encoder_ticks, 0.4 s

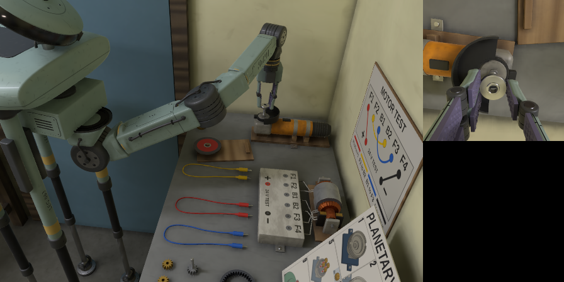R joints -12 114 -87 61 -70 104 -32, 650 432 999, 0 0 -100, -95 -32 0, 30. Torso joints 579. Base. Camera 814 -666 1633, -26 76 -60, 95 32 1
1908,3347,1061,2744,1254,3235,1682,30,579,0,0,2048

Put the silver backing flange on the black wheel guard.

1915,3343,1060,2754,1253,3229,1684,19,579,0,0,2048
